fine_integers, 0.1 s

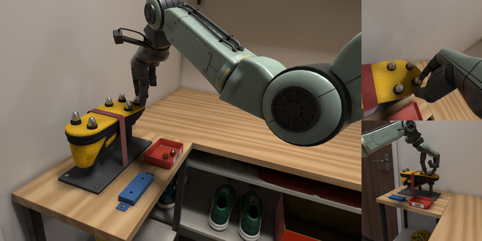R 798 -81 173, 0 0 -100, 91 -42 0, 11, tips 20 35 149, 21 79 150, 8 52 90, -13 48 80. Camera 278 316 386, 61 -68 -39, -72 -69 9
79756,-8111,17327,26409,16958,62,1101,2006,3539,14856,2074,7852,15027,822,5249,8986,-1348,4829,7996

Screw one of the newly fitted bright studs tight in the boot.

79964,-8943,17450,26449,16915,58,946,2054,3585,14882,2048,7500,15011,818,5244,8939,-1346,4828,7917
